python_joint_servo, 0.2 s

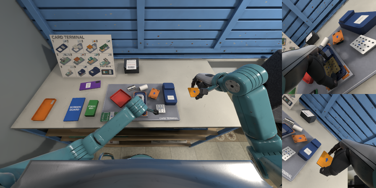R joints 19 35 -9 134 28 -101 29, 424 -265 197, 1 0 -100, 100 1 1, 34, tips 14 13 125, 15 80 126, 7 43 68. L joints 21 3 -50 102 -14 -87 50, 421 4 40, -1 0 -100, -100 -2 1, 37, tips 15 -12 112, 15 -82 113, 6 -44 74. Torso joints 373. Base. Head 0 54. Camera 120 0 599, 58 0 -81, 0 -100 0
right.servo_j([0.328, 0.606, -0.154, 2.347, 0.490, -1.756, 0.513])
right.gripper.move(0.034)
right.move_thumb(0.014, 0.013, 0.125)
right.move_index(0.015, 0.080, 0.126)
right.move_middle(0.007, 0.043, 0.068)
left.servo_j([0.365, 0.047, -0.872, 1.774, -0.241, -1.517, 0.877])
left.gripper.move(0.037)
left.move_thumb(0.015, -0.012, 0.112)
left.move_index(0.015, -0.082, 0.113)
left.move_middle(0.006, -0.044, 0.074)
torso.move(0.373)
base.move(0.000, 0.000, 0.000)
head.move(0.001, 0.949)

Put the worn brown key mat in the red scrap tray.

right.gripper.move(0.020)
right.move_thumb(0.014, 0.017, 0.125)
right.move_index(0.015, 0.076, 0.125)
left.servo_j([0.359, 0.049, -0.874, 1.757, -0.245, -1.495, 0.884])
left.gripper.move(0.036)
left.move_thumb(0.015, -0.011, 0.112)
left.move_index(0.015, -0.083, 0.113)
left.move_middle(0.006, -0.044, 0.073)
